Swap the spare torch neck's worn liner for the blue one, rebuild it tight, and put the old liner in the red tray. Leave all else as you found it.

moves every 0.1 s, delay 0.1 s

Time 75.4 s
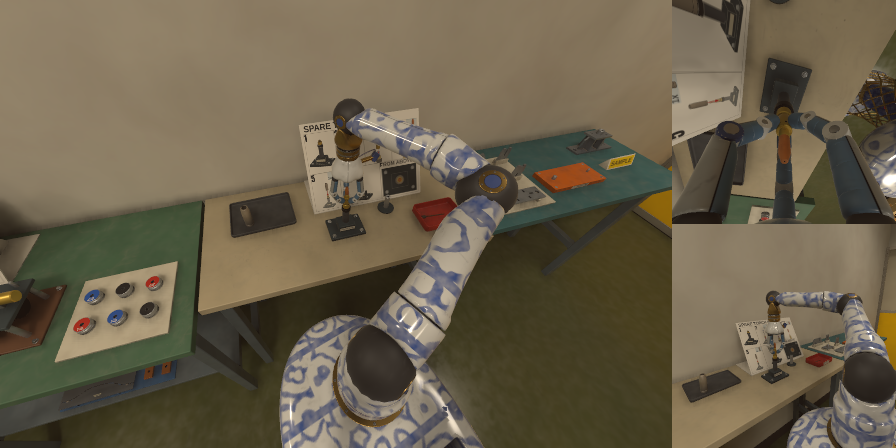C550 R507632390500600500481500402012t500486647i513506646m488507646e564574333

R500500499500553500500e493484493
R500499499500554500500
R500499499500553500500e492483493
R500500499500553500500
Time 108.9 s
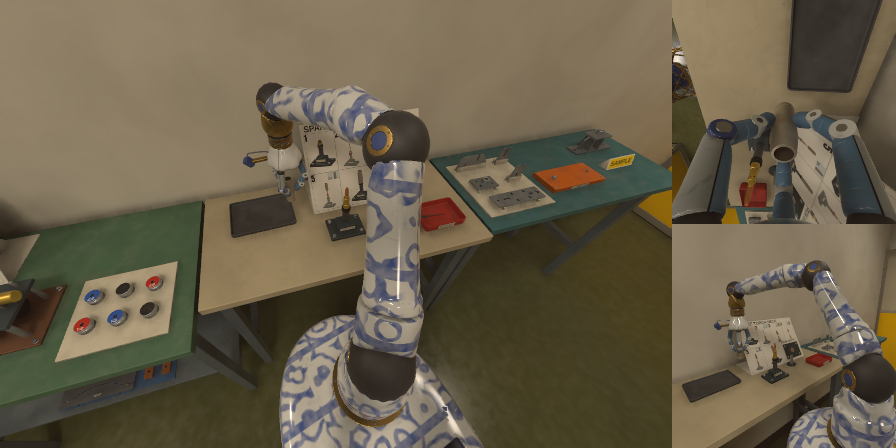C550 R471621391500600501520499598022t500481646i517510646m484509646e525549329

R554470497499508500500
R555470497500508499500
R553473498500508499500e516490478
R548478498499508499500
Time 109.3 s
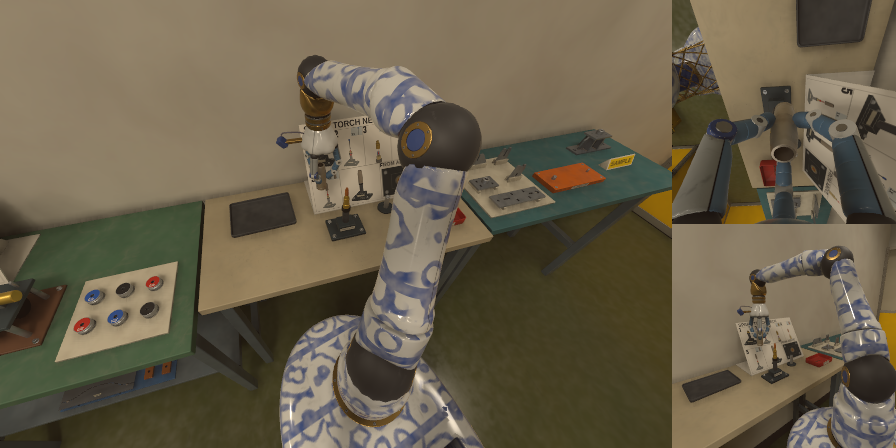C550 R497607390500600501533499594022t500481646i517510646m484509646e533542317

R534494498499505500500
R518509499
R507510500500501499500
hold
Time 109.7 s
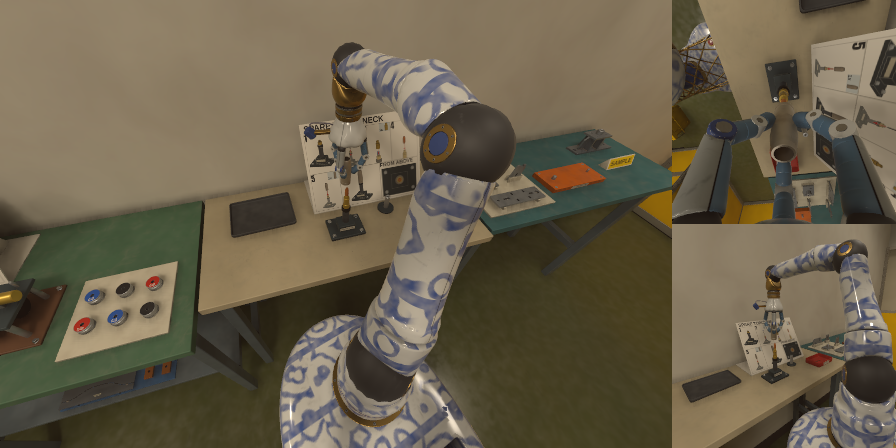C550 R506608390500600500537500593022t500481646i517510646m484509646e536541314

hold
hold
R499511500499500500500
R498524499
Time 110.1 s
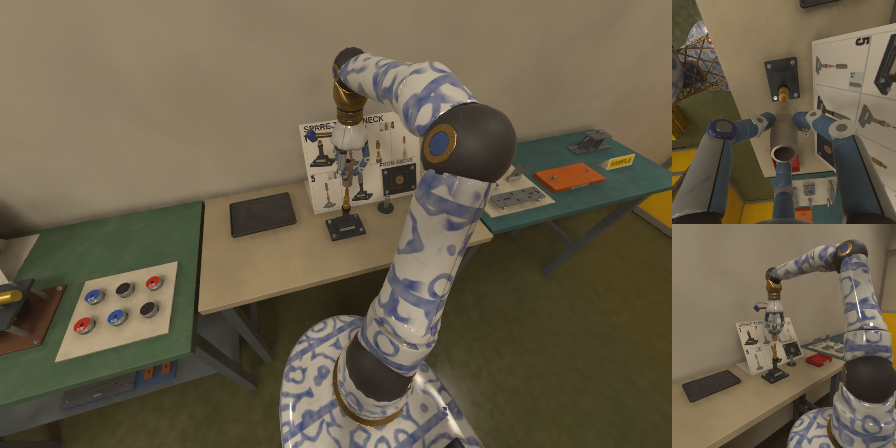C550 R506609390501600501538499593022t500481646i517510646m484509646e536541315

R499531500499500500500
R500533500e506507509
R500528500e506506508
R500521500e503504505
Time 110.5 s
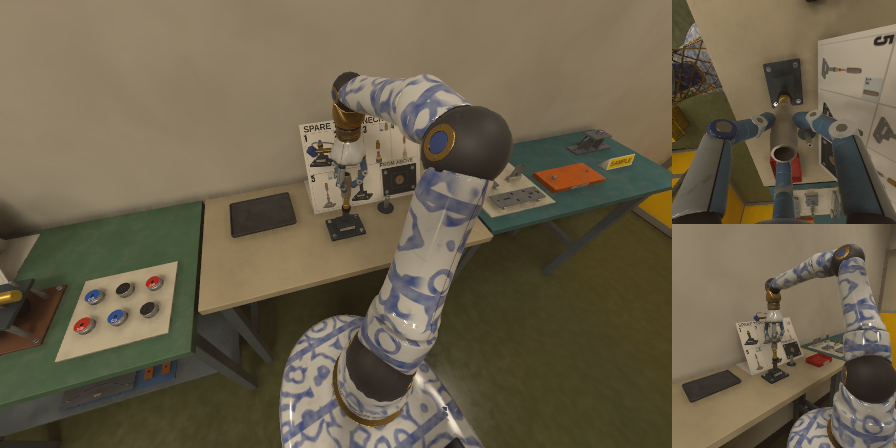C550 R506622390501600499538501592022t500480646i517510645m484509645e538544318

R500515500e502503504
R500510499
R500508499
R500510500
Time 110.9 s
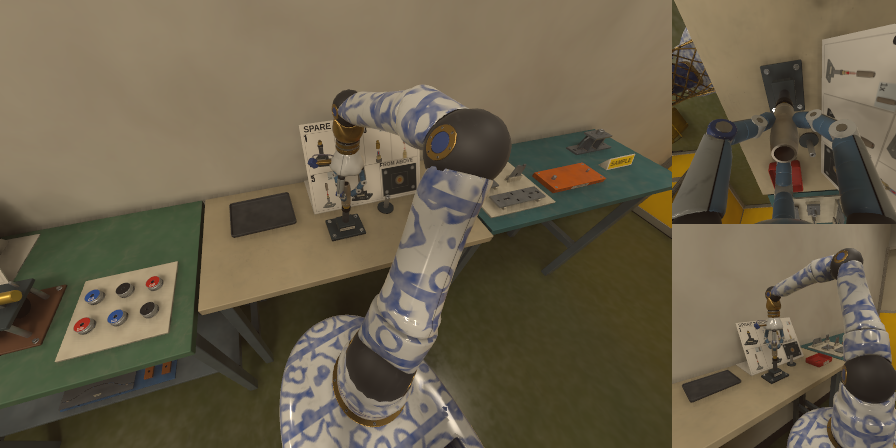C550 R506628390500600499538500592022t500481645i518510645m485509645e539545320

R500513500
R500509500
hold
R499506500
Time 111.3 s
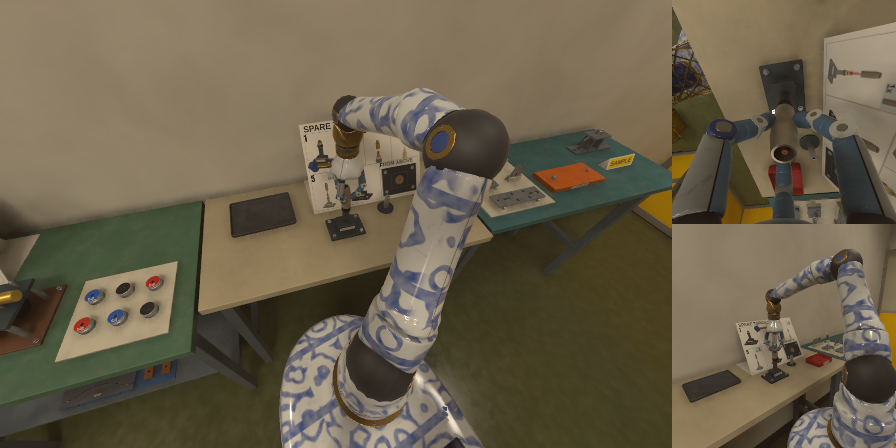C549 R506631390501600500538500592022t500481645i517510645m485509645e539545320

hold
hold
R500501500
R500499500
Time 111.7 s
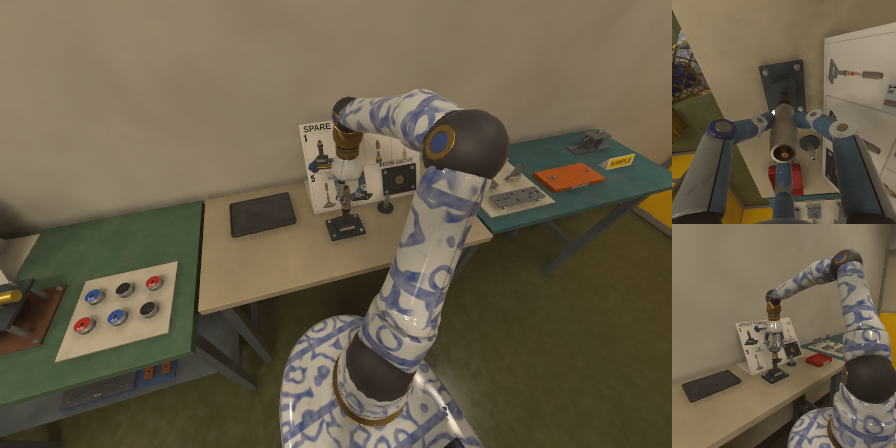C550 R506631390501600499538500592022t500481646i517510645m485509645e539545320

R500498500
R500497500
R500497500
hold
hold
R500499500
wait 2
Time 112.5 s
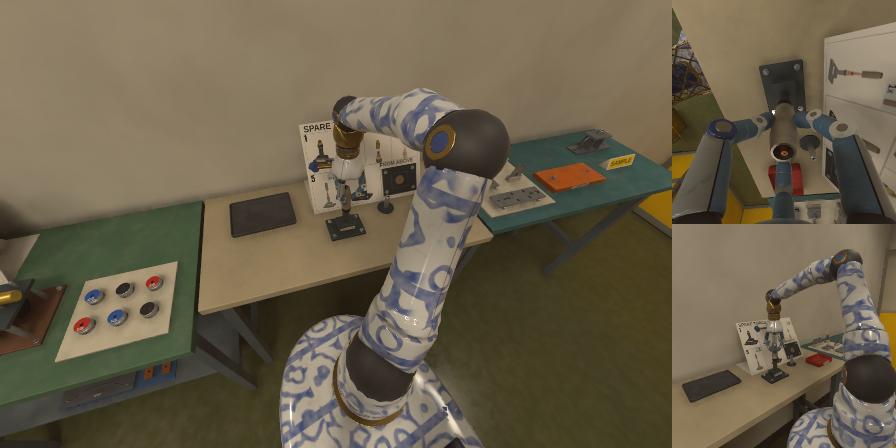C550 R506631390501600499538501592022t500480646i518510645m484509645e539545320

hold
R500499500
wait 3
Rt500512494i485492492m515492492
R500498500t500504498i495497498m505497498
R500497500500499500500t500499500i501500500m499500500
R500496500t500499500i501501500m499501500
R500486500500500500500t500499500i501501500m499501500
R500474500500501500500t500498500i501501500m499501500
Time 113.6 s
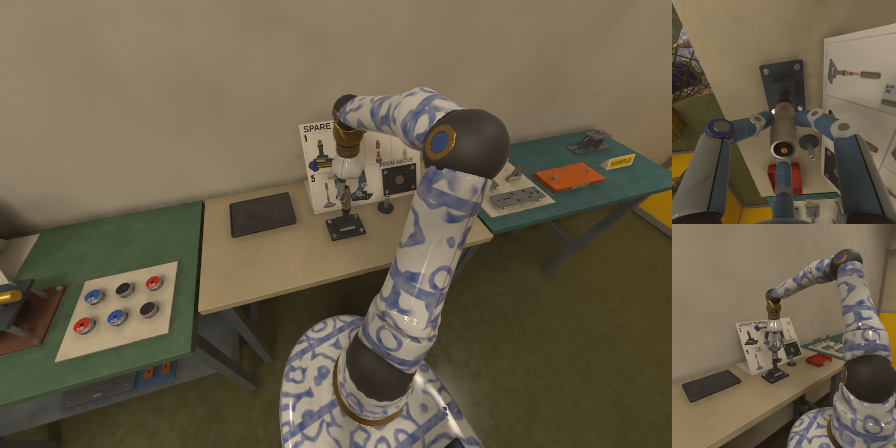C550 R506628390501600499537501593027t500478646i520511646m483510646e538545319

R500463499t500494500i505503500m494504500
R500457498502500499500t500487500i510506500m488507500
R500454494508500498500t500484500i515509500m484509500e489483471
R501455490514500497500t500484500i516509500m483510500e483477454
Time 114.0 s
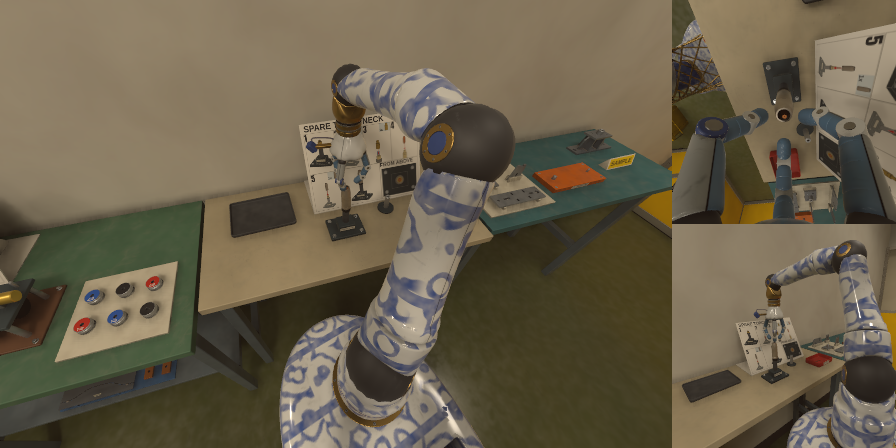C550 R506610389502600505538494592050t500465646i529516646m472516646e535539310

R501460486517500496500i511506500e471475444
R499468486517500496500m494504500
R499476490514500496500t500498500i502502500
R500484494510500497500
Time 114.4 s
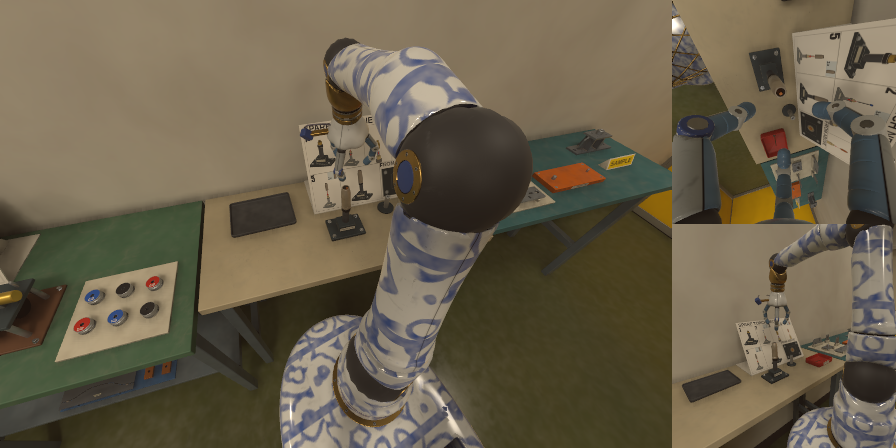C550 R506596385508595529537470588073t500455646i539522646m461523646e518530287

R501492498
hold
R501500500500500500500
hold
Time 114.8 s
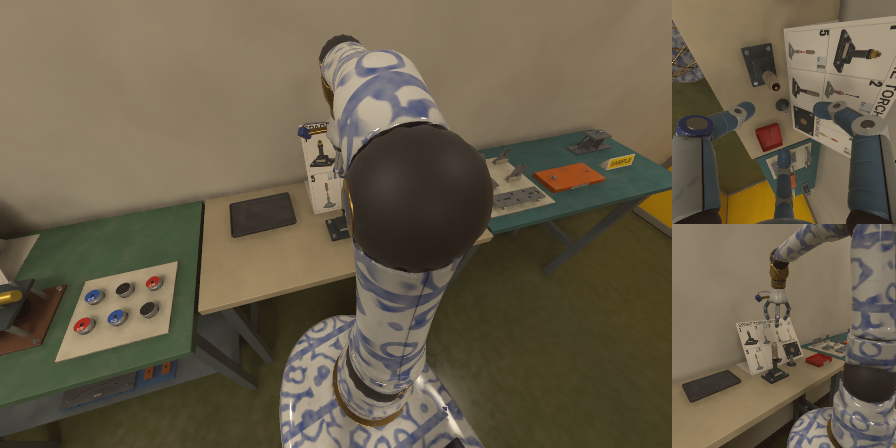C550 R506594384509594533537466587074t500455646i539523646m461523646e512530283

hold
hold
hold
hold
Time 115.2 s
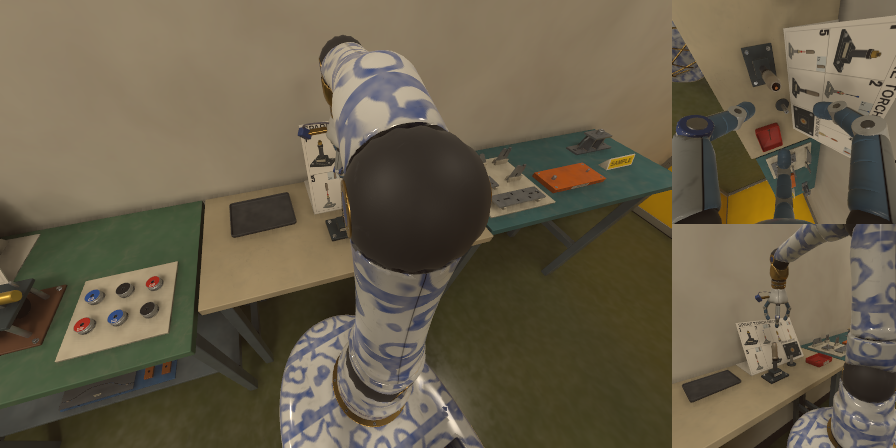C550 R506594384509594533537466587074t500455646i539523646m461523646e512530283

hold
hold
hold
hold
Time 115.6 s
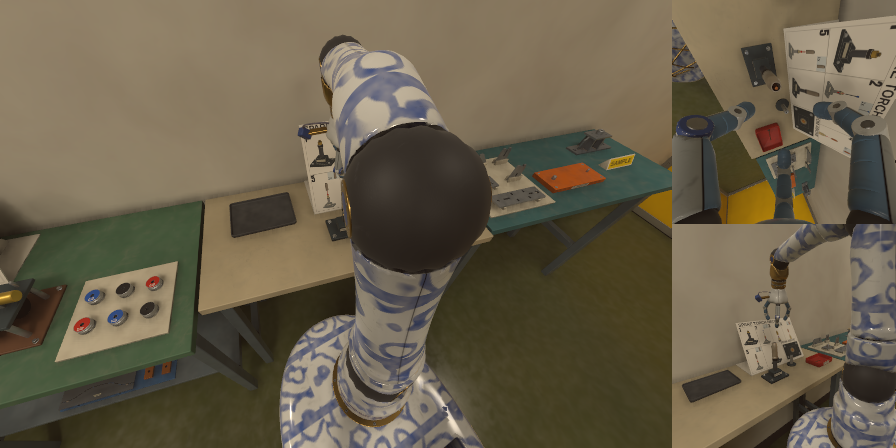C550 R506594384509594533537466587074t500455646i539523646m461523646e512530283

done
